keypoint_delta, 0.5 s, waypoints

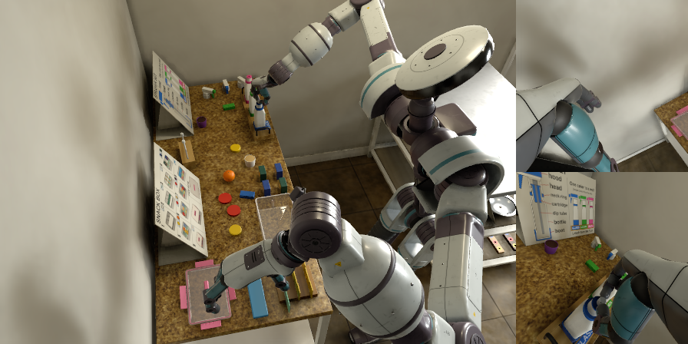R -25 1217 1600, -5 100 0, -56 -3 83, 3, tips 24 40 133, 27 71 136, 9 55 79. L -39 765 386, 0 100 0, 98 0 21, 119, tips 21 14 152, 30 -130 154, 6 -130 154. Base. Camera 1398, -2 73 68, 100 3 0

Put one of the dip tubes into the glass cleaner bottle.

R500500500508500489493499511t500490501i498512499m500500506 L500500500 B500500500
